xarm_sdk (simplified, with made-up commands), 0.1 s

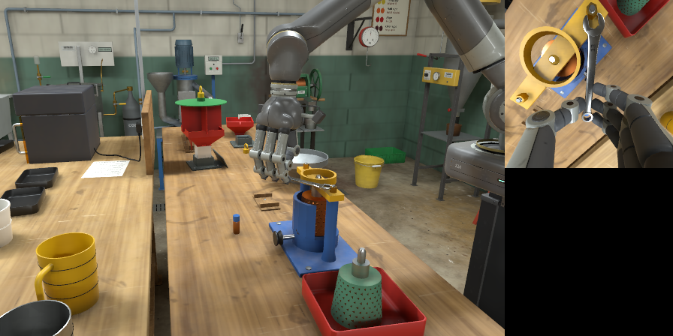R 600 -151 195, 7 5 -100, 85 52 8, 7, tips 0 -17 175, 30 14 178, 0 13 177, -30 16 178. Camera 982 648 486, -35 -89 -30, -93 37 0
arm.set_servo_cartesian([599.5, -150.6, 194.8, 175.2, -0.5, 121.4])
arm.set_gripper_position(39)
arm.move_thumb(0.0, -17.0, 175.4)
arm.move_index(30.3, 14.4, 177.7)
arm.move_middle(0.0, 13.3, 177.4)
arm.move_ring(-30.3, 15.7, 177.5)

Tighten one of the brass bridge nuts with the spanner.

arm.set_servo_cartesian([609.5, -153.7, 195.8, 175.0, -0.7, 123.2])
arm.set_gripper_position(0)
arm.move_thumb(0.0, -0.1, 168.2)
arm.move_index(30.3, 2.9, 173.0)
arm.move_middle(0.0, 2.4, 173.2)
arm.move_ring(-30.3, 6.3, 173.9)
